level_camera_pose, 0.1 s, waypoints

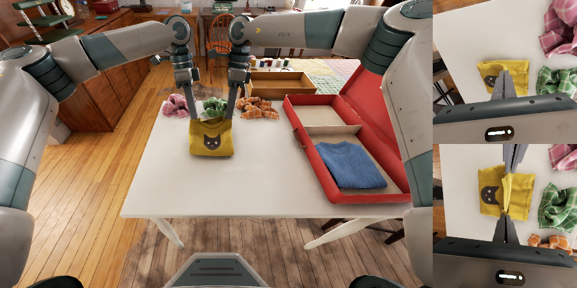R 47 381 485, -12 97 -23, 4 24 97, 3. L -84 381 485, 12 96 -23, -4 24 97, 2. Base. Head 0 48. Camera 477, 0 75 67, 100 0 0
R512595371488597477504524597003 L479595371512596477496524597002 B500500500 E500500

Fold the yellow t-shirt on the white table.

R512608385489589455516546587003 L479608385511589455484546587001 B499500500 E499500
